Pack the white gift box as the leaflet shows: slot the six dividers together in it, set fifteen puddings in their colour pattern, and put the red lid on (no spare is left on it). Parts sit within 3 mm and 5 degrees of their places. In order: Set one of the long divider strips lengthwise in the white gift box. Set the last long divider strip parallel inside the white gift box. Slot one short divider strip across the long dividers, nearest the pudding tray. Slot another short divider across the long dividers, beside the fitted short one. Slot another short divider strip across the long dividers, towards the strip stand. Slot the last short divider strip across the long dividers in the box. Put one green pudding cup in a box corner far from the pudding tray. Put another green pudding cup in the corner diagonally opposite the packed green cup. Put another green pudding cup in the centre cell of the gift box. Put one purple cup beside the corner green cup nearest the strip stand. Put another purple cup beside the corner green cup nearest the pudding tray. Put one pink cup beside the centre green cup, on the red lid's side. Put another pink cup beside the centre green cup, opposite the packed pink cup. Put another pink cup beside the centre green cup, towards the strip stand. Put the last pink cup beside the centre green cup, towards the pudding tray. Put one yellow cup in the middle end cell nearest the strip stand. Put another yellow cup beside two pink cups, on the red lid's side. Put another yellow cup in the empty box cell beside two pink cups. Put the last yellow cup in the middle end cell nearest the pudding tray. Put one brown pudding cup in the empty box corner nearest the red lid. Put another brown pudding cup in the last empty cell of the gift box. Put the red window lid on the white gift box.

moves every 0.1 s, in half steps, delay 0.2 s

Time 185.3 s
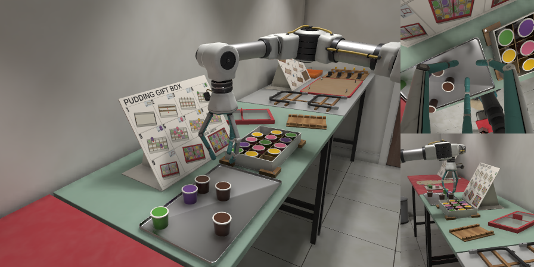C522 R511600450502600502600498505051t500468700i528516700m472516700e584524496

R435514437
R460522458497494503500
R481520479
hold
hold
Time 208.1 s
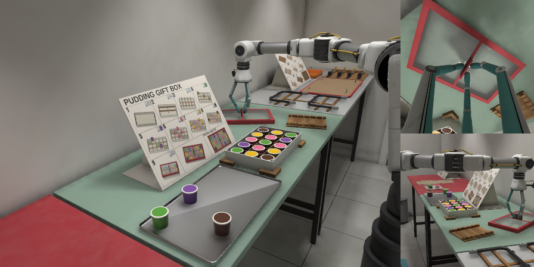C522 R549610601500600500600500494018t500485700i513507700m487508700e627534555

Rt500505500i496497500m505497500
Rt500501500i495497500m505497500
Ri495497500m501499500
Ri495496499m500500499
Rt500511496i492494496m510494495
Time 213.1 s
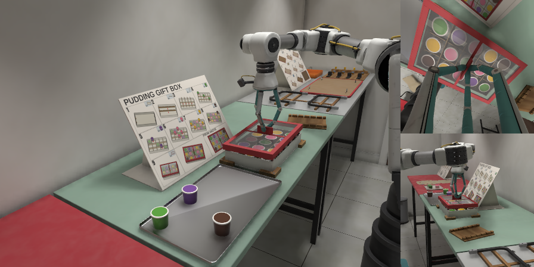C522 R556596500503600499558498581000t500491699i504504699m496504699e623526554

R510504498500500503500
R510504498500500506500
R505506497501500508500
R503510497
R500514497
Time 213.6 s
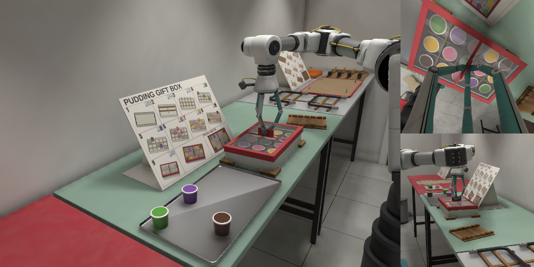C522 R557599500503600499558499581000t500491699i504503699m496504699e625528555

R500518497
R500520497
R500518497
hold
hold
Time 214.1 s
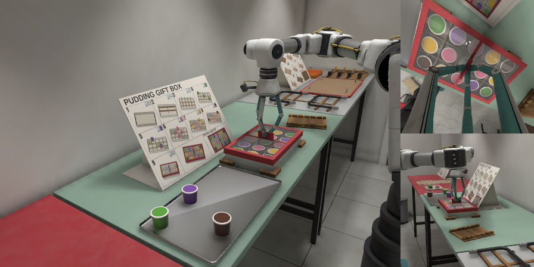C522 R557602500500600499558501581000t500491699i504504699m496504699e627530555

Ri477485487
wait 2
Rt500510496i488492494m513492494
Rt500499500i500500501m500500501
Ri501500500m499500500
R500498497t500499500i501500500m499500500
Rt500498500i501500499m498500499
R501494496t500498500i502501500m498501500
R501482496t500491500i510505500m490504500
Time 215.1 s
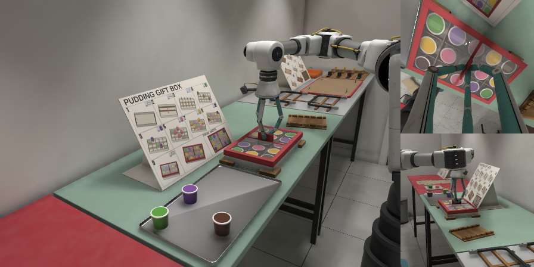C522 R557603500500600499558501581005t500489699i506505700m494505699e626530555

R503466497t500487500i515507500m486507500
R501450498t500483500i517508500m483508500
R503438497t500488500i513506500m487507500
R506420492t500494500e508468499
R515404489e508460497
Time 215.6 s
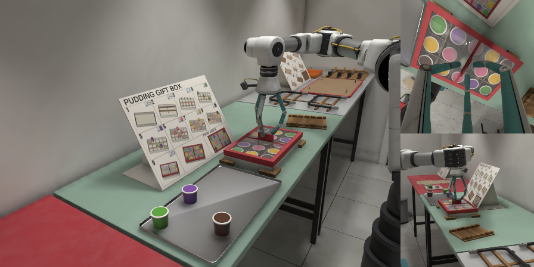C522 R557598500500600499558501581041t500472699i522513700m478513699e627528555

R524394481e511456496
R532394478503500500500e514454496
R532410478
R527430481
R519458487
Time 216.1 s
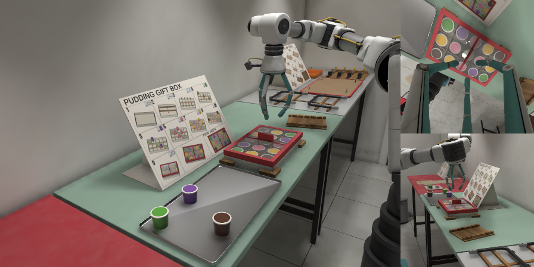C522 R560580498499600499558501581050t500469699i527515700m473516699e628521554

hold
hold
R501496496
hold
hold
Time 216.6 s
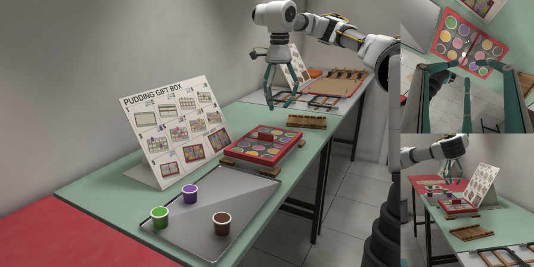C522 R563574496500600500558500581050t500469699i527515700m473516699e628517554

hold
hold
hold
R500500497
hold
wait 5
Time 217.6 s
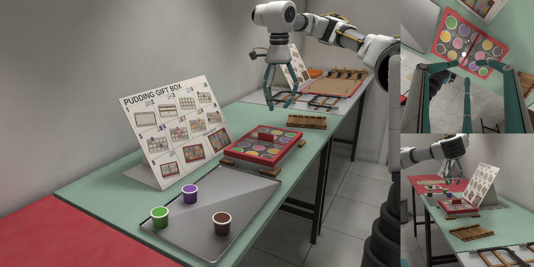C522 R563574496500600500558500581050t500469699i527515700m473516699e628517554

hold
hold
hold
hold
hold
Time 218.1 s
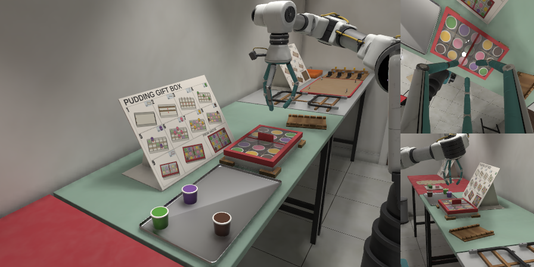C522 R563574496500600500558500581050t500469699i527515700m473516699e628517554

done
